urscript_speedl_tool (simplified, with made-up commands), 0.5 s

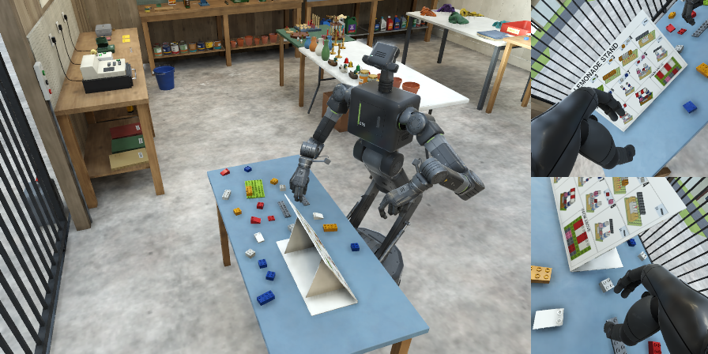R 144 1126 1504, 0 100 0, -46 1 -89, 47, tips 15 16 124, 24 77 125, 6 78 125, -10 40 66, -21 39 60. L 451 948 1143, 0 100 0, 100 0 5, 47, tips 15 -15 124, 24 -78 125, 7 -77 125, -10 -40 66, -21 -39 59. Base. Camera 1260, -1 56 83, 100 3 0

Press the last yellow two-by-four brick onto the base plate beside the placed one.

right: speedl(in_tool([0.255, 0.036, 0.105, 0.01, -0.01, -0.79]), a=5)
right: rq_move(131)
right: set_thumb([0.000, 0.000, 0.000])
right: set_index([0.000, 0.000, 0.000])
right: set_middle([0.000, 0.000, 0.000])
right: set_ring([0.000, 0.000, 0.000])
right: set_little([0.000, 0.000, 0.000])
left: speedl(in_tool([0.001, 0.000, -0.001, 0.00, 0.00, 0.00]), a=5)
left: rq_move(129)
left: set_thumb([0.000, 0.000, 0.000])
left: set_index([0.000, 0.000, 0.000])
left: set_middle([0.000, 0.000, 0.000])
left: set_ring([0.000, 0.000, 0.000])
left: set_little([0.000, 0.000, 0.000])
set_base([0.000, 0.000, 0.000])
